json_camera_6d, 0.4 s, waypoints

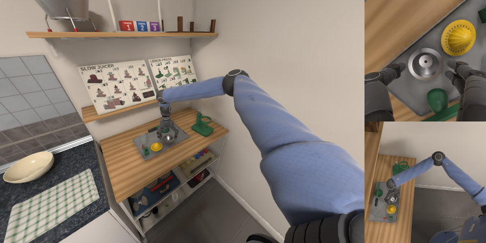R -115 124 994, 1 81 58, -100 -3 6, 99, tips 0 -59 177, 15 62 178, -15 62 178. Base. Camera 1592, 0 -81 -58
{"arm": {"position": [-0.115, 0.124, 0.994], "rotation": [-0.069, 0.580, -0.812, -0.998, -0.034, 0.060], "gripper": 0.099, "thumb": [0.000, -0.059, 0.177], "index": [0.015, 0.062, 0.178], "middle": [-0.015, 0.062, 0.178]}, "base": [0.000, 0.000, 0.000]}

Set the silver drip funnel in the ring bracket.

{"arm": {"position": [-0.115, 0.140, 1.005], "rotation": [-0.069, 0.581, -0.811, -0.998, -0.036, 0.059], "gripper": 0.092, "thumb": [0.000, -0.058, 0.177], "index": [0.015, 0.056, 0.178], "middle": [-0.015, 0.054, 0.178]}, "base": [0.000, 0.000, 0.000]}
